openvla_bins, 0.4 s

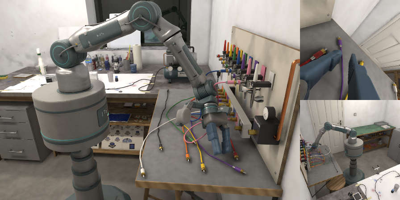R 239 178 769, 6 87 -49, -93 -14 -35, 24. Base. Camera 1363, -4 -92 -38

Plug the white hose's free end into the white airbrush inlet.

123 106 118 126 128 132 60 128 128 128
